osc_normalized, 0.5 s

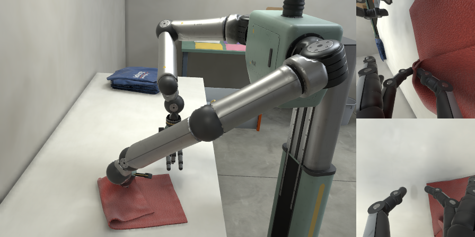R 379 -190 866, -1 -1 -100, 11 99 -1, 38, tips 0 -29 145, 23 103 129, 0 27 147, -23 101 131. L 560 -109 855, -23 -80 -56, 28 49 -82, 1, tips 0 10 145, 23 -88 141, 0 -10 149, -23 -78 145. Base. Camera 685 1075 1625, -23 -88 -41, -97 23 5

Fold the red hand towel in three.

[0.000, 0.000, 0.000, 0.000, 0.000, 0.000, 0.41, 0.000, 0.000, 0.000, 0.000, 0.000, 0.000, 0.000, 0.000, 0.000, 0.000, 0.000, 0.000, -0.011, -0.011, 0.025, 0.000, 0.000, 0.000, 0.32, 0.000, 0.233, 0.057, 0.000, -0.057, -0.046, 0.000, -0.302, 0.107, 0.000, -0.112, -0.075, 0.000, 0.000, 0.000]
